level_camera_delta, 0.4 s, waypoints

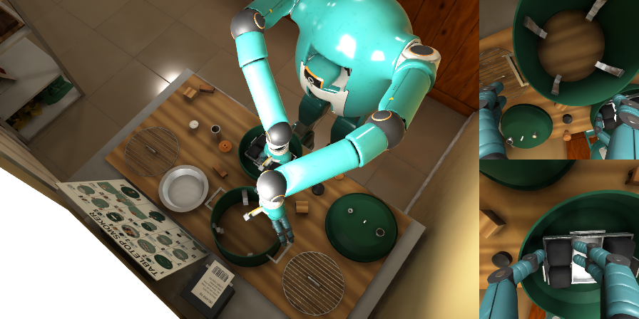R 52 1139 506, 0 100 1, -77 -1 64, 42, tips 0 -30 145, 12 30 146, -12 29 147. L 27 1044 311, 1 100 0, -47 1 88, 126, tips 0 88 137, 12 -87 138, -12 -87 139. Base. Camera 2087, -6 90 42, 100 6 0

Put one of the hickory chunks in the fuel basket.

R498481501500500500505t500497500i500502500m500502500 L500500500t500500500i500500501m500500500 B500500500
